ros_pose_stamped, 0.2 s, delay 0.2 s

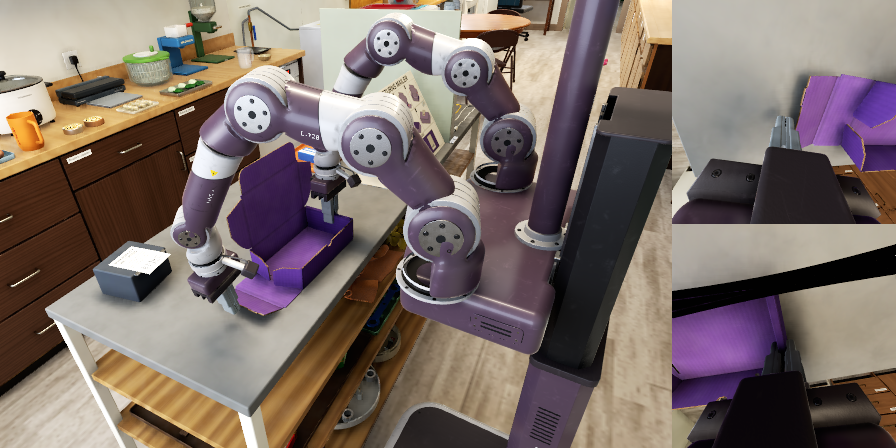R 458 -103 54, -1 0 -100, 1 -100 0, 8. L 459 281 46, 0 -18 -98, 0 -98 18, 0. Base. Camera -114 739 673, 47 -71 -53, -85 -53 -5
right_pose: {position: {x: 0.4581, y: -0.1028, z: 0.0542}, orientation: {x: -1.000, y: -0.005, z: 0.004, w: 0.002}}
right_gripper: {position: 0.0084}
left_pose: {position: {x: 0.4586, y: 0.2809, z: 0.0464}, orientation: {x: 0.996, y: 0.001, z: -0.001, w: 0.093}}
left_gripper: {position: 0.0000}
base: {forward: 0.0000, left: 0.0000, turn_left: 0.000}

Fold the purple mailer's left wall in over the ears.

right_pose: {position: {x: 0.4581, y: -0.1036, z: 0.0524}, orientation: {x: -1.000, y: -0.005, z: 0.004, w: 0.002}}
right_gripper: {position: 0.0000}
left_pose: {position: {x: 0.4598, y: 0.2718, z: 0.0364}, orientation: {x: 1.000, y: 0.001, z: 0.001, w: 0.003}}
left_gripper: {position: 0.0050}
